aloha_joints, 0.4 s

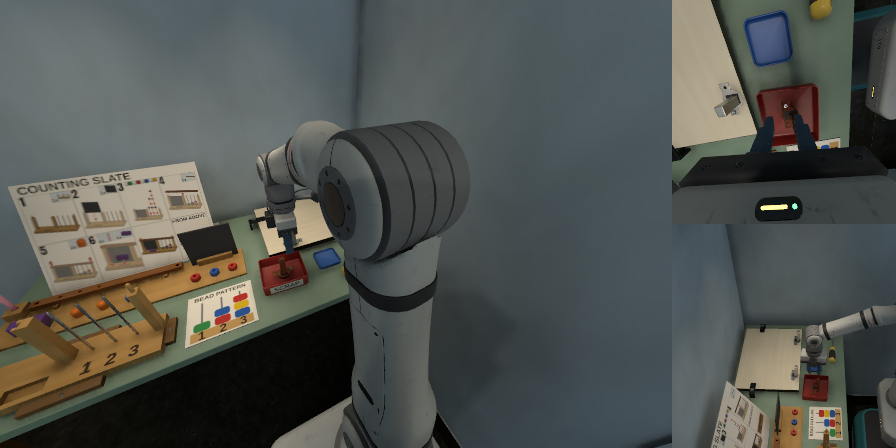R joints -4 6 106 0 68 -80, 492 32 104, -1 0 -100, -99 10 1, 28. Torso joints 227. Base. Camera 3 113 515, 74 -34 -58, -42 -91 0
[-0.073, 0.101, 1.855, 0.003, 1.193, -1.399, 0.26, 0.227, 0.000, 0.000, 0.000]

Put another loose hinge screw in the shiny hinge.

[-0.073, 0.146, 1.966, 0.003, 1.037, -1.469, 0.26, 0.227, 0.000, 0.000, 0.000]
